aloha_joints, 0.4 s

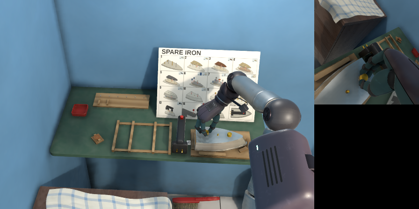R joints 59 30 26 85 23 79 -113, 454 -207 924, 1 -1 -100, 32 95 0, 9, tips 15 34 124, 24 57 126, 6 59 125, -10 44 56, -22 42 51. Torso joints 546. Base. Camera -202 623 2014, 56 -48 -67, -66 -75 0
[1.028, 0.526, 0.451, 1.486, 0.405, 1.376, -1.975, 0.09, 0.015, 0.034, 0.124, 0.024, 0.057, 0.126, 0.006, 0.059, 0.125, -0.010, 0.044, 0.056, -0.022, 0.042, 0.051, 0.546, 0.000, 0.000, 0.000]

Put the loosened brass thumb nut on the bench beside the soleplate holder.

[0.901, 0.715, 0.544, 1.224, 0.068, 1.784, -2.414, 0.00, 0.015, 0.048, 0.119, 0.023, 0.049, 0.123, 0.006, 0.053, 0.122, -0.010, 0.044, 0.055, -0.022, 0.042, 0.051, 0.546, 0.000, 0.000, 0.000]
